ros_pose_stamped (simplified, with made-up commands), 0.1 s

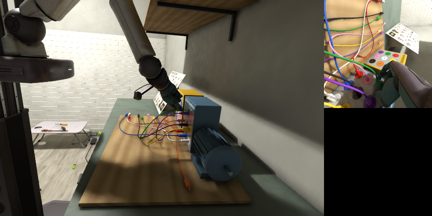R 642 43 958, 75 -7 -66, -12 96 -24, 1, tips 18 35 106, 18 57 109, 6 45 62, -10 44 55, -22 42 51. Base. Camera 557 -652 1154, 0 97 -26, 100 1 6
pose: {position: {x: 0.6419, y: 0.0429, z: 0.9581}, orientation: {x: -0.104, y: 0.905, z: -0.087, w: 0.403}}
gripper: {position: 0.0010}
thumb: {thumb_x: 0.0176, thumb_y: 0.0350, thumb_z: 0.1059}
index: {index_x: 0.0185, index_y: 0.0570, index_z: 0.1085}
middle: {middle_x: 0.0063, middle_y: 0.0449, middle_z: 0.0622}
ring: {ring_x: -0.0099, ring_y: 0.0435, ring_z: 0.0554}
little: {little_x: -0.0223, little_y: 0.0417, little_z: 0.0508}
base: {forward: 0.0000, left: 0.0000, turn_left: 0.000}

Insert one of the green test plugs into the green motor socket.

pose: {position: {x: 0.6425, y: 0.0430, z: 0.9580}, orientation: {x: -0.104, y: 0.905, z: -0.087, w: 0.403}}
gripper: {position: 0.0000}
thumb: {thumb_x: 0.0200, thumb_y: 0.0545, thumb_z: 0.0935}
index: {index_x: 0.0229, index_y: 0.0371, index_z: 0.0941}
middle: {middle_x: 0.0062, middle_y: 0.0454, middle_z: 0.0618}
ring: {ring_x: -0.0100, ring_y: 0.0436, ring_z: 0.0553}
little: {little_x: -0.0218, little_y: 0.0421, little_z: 0.0505}
base: {forward: 0.0001, left: 0.0000, turn_left: 0.000}
